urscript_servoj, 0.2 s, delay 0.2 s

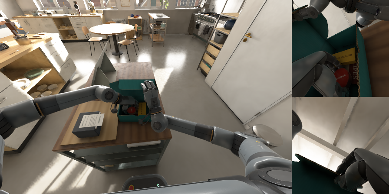R joints 27 46 -61 105 -96 -64 130, 543 -31 1070, 97 25 0, 0 1 100, 0, tips 16 36 123, 24 51 124, 6 53 124, -13 53 123. L joints 61 62 -75 97 -84 38 156, 514 55 888, 0 -1 -100, -45 89 -1, 48, tips 16 -16 123, 27 -80 125, 6 -81 125, -15 -74 121. Torso joints 658. Base. Camera 126 -7 1414, 69 -6 -72, -9 -100 0
servoj([0.4735, 0.7995, -1.0611, 1.8294, -1.6685, -1.1141, 2.2658]) # right
rq_move(255) # right
set_thumb([0.016, 0.036, 0.123]) # right
set_index([0.024, 0.051, 0.124]) # right
set_middle([0.006, 0.053, 0.124]) # right
set_ring([-0.013, 0.053, 0.123]) # right
servoj([1.0568, 1.0807, -1.3064, 1.6980, -1.4691, 0.6597, 2.7202]) # left
rq_move(128) # left
set_thumb([0.016, -0.016, 0.123]) # left
set_index([0.027, -0.080, 0.125]) # left
set_middle([0.006, -0.081, 0.125]) # left
set_ring([-0.015, -0.074, 0.121]) # left
set_torso([0.658])
set_base([0.000, 0.000, 0.0000])

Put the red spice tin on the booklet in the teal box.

servoj([0.4418, 0.8133, -1.0229, 1.9349, -1.5013, -1.0307, 2.1527]) # right
rq_move(244) # right
set_thumb([0.016, 0.033, 0.123]) # right
set_index([0.024, 0.054, 0.124]) # right
set_middle([0.006, 0.056, 0.124]) # right
set_ring([-0.013, 0.055, 0.123]) # right
servoj([1.0512, 1.0749, -1.3095, 1.6889, -1.4658, 0.6609, 2.7104]) # left
rq_move(167) # left
set_thumb([0.019, -0.037, 0.119]) # left
set_index([0.026, -0.067, 0.123]) # left
set_middle([0.006, -0.073, 0.123]) # left
set_ring([-0.015, -0.075, 0.121]) # left
